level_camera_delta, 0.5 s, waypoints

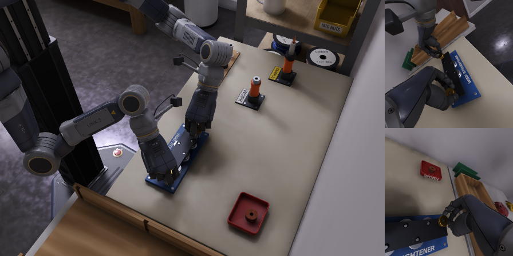R -85 923 542, 1 100 -1, 50 -1 -87, 0, tips 5 44 120, 26 60 126, 5 53 123, -10 43 56, -22 41 51. L -7 928 705, 0 100 0, 38 0 92, 15, tips 23 -30 124, 24 -57 125, 6 -62 125, -10 -43 56, -22 -42 51. Base. Camera 1833, -1 80 61, 100 2 0

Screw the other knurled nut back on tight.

R504504508501497501559t514460504i497521500m502526503r500497509l501498507 L504500502500500500514t498510500i499488500m498491500r500501501l500500500 B500500500
